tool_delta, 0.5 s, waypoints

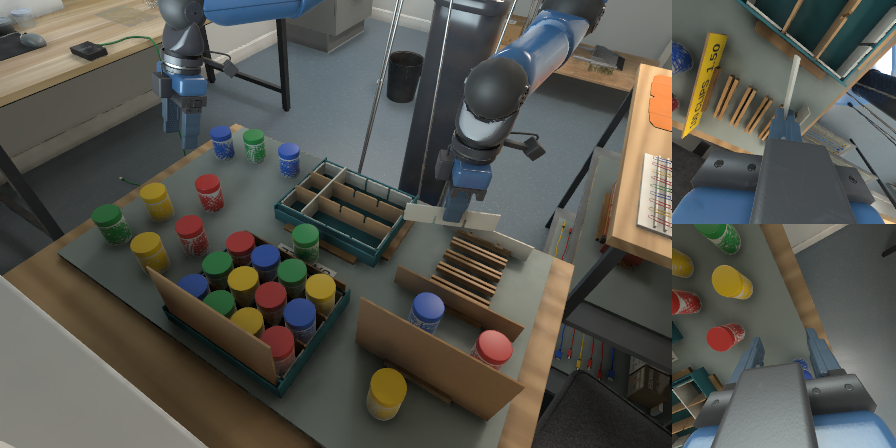R -287 432 637, -21 96 -20, -68 0 73, 62. L 214 454 461, 1 100 -1, 16 1 99, 2. Base. Camera 546, 3 73 69, 100 -4 0

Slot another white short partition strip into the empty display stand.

R500500500 L607525494499501422498 B500500500
